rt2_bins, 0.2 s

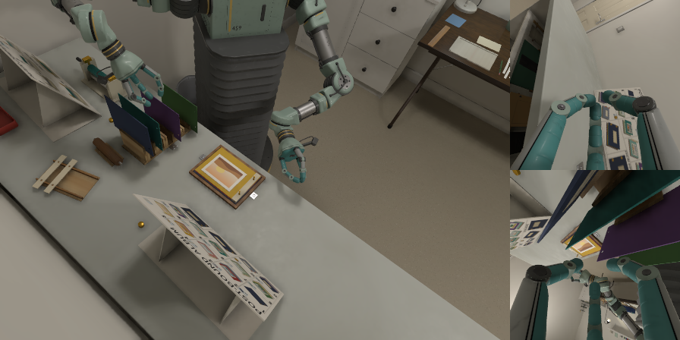R 330 -386 236, 37 47 -81, -79 61 -1, 40, tips 0 -28 146, 24 14 147, -24 13 147. L 651 26 95, 99 -8 -8, 9 12 99, 8, tips 0 21 147, 7 -3 146, -7 -3 146. Base. Camera 1116 -400 968, -50 27 -82, 31 94 12

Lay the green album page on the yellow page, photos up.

0 128 128 128 128 128 128 184 128 128 128 128 128 128 128 128 128 128 128 128 128 128 128 243 128 128 128 128 128 128 128 128 128 119 144 115
